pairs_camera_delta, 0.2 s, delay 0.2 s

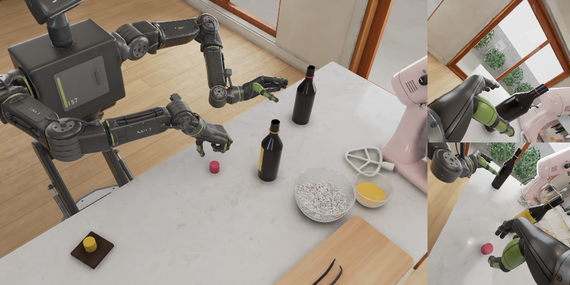R -5 25 1309, -2 69 72, 93 -24 26, 50, tips 15 15 124, 24 79 125, 7 79 125, -10 40 66, -21 39 60. L 236 -186 1488, 92 29 -27, -40 66 -64, 96, tips 15 10 124, 21 -99 126, 4 -104 125, -13 -105 122, -28 -103 103. Camera 1044, 1 -70 -71

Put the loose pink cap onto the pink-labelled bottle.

R: position x=+0 y=+15 z=+15 rotation rx=-0.1 ry=+0.3 rz=-0.2 grip=+1 thumb thumb_x=+0 thumb_y=+0 thumb_z=+0 index index_x=+0 index_y=+0 index_z=+0 middle middle_x=+0 middle_y=+0 middle_z=+0 ring ring_x=+0 ring_y=+0 ring_z=-1 little little_x=+0 little_y=+0 little_z=+0 | L: position x=-1 y=+0 z=-1 index index_x=+0 index_y=-5 index_z=-1 middle middle_x=+0 middle_y=+0 middle_z=+0 little little_x=+0 little_y=+0 little_z=+0
